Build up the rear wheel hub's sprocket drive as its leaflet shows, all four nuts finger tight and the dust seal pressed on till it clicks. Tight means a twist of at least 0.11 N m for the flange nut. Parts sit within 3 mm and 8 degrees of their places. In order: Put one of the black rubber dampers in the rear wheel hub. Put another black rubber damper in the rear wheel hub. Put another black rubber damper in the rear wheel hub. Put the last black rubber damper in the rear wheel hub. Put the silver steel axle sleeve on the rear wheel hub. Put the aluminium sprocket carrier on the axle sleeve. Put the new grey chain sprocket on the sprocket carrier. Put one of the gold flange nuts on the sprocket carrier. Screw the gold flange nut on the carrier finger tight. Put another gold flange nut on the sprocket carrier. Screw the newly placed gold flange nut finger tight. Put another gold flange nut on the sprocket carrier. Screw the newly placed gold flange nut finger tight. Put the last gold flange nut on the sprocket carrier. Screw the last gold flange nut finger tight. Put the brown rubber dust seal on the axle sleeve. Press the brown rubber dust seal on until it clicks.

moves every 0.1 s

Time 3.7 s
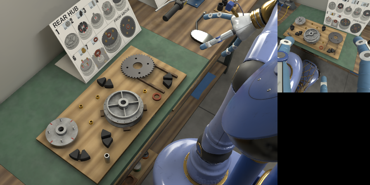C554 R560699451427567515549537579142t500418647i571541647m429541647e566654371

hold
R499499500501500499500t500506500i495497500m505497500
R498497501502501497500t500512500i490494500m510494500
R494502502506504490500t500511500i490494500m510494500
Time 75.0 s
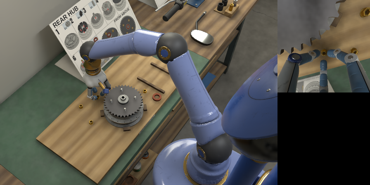C554 R456781453501600500400501494021t500482646i516509646m484509646e523682423

R500511500
R500510500
hold
R500502500
hold
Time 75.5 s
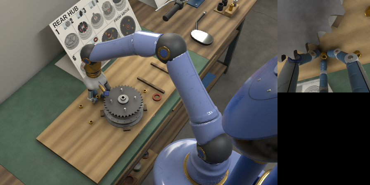C554 R456784453501600500400501494021t500482646i516509646m484509646e522684425

hold
Rt500505500i496498500m503499500
hold
R500501500
Rt500506499i496498500m503498500
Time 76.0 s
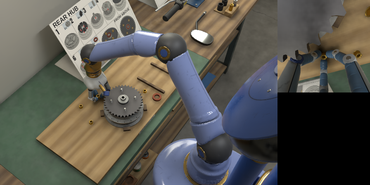C554 R457784453501600500400501494015t500485647i513507646m486508646e522684425

Rt500506500i496498501m503498501
Rm503498501
Rt500502499i498499499m502499499
Rt500505496i494496495m506496495
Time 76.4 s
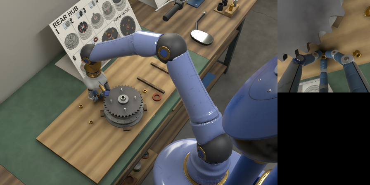C554 R456783453501600500400501494011t500487648i511506647m488507647e522684424

Rt500508494i490494493m509494493
Rt500508496m509495495
R500496500i492496496m508496496
R500488500t500507497
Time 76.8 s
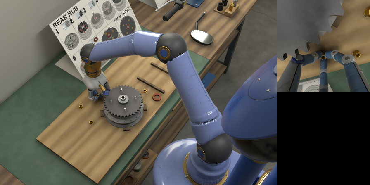C554 R456783453501600500400501494009t500487646i510506646m488507646e523684424

R502475498500492500500
R505462495500478500500
R507460491500466500500
R509469489499458500500
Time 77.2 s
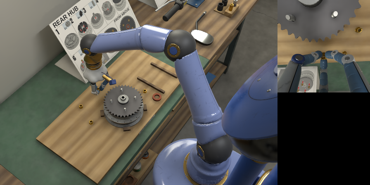C554 R459767450500600501410501456010t500488646i510506646m488507646e528678421

R511478488499452500500
R511483488500451500500
R511487487500451499500e517495503
R511490487500451499500
